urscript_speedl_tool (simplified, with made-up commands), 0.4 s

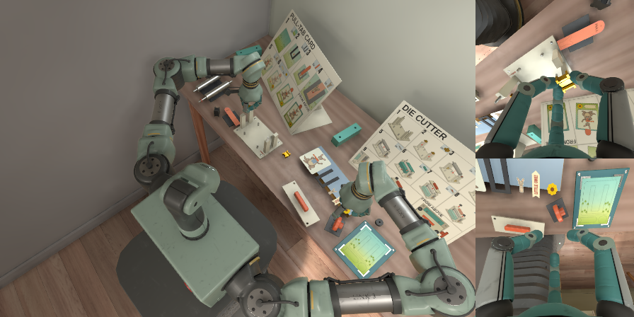R 334 925 329, 0 100 0, 8 0 -100, 45, tips 0 -31 146, 27 15 147, -26 15 147. L 36 973 774, -1 100 0, -59 0 80, 16, tips 0 35 145, 5 2 144, -8 3 144. Base. Camera 1110, -1 87 49, 100 1 0

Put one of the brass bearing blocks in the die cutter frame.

right: speedl(in_tool([0.001, 0.001, 0.000, 0.00, 0.00, 0.00]), a=5)
right: rq_move(172)
right: set_thumb([0.000, 0.000, 0.000])
right: set_index([0.000, 0.000, 0.000])
right: set_middle([0.000, 0.000, 0.000])
left: speedl(in_tool([-0.003, -0.003, 0.121, -0.01, 0.01, 0.00]), a=5)
left: rq_move(230)
left: set_thumb([0.000, 0.000, 0.000])
left: set_index([0.000, 0.000, 0.000])
left: set_middle([0.000, 0.000, 0.000])
set_base([0.000, 0.000, 0.000])
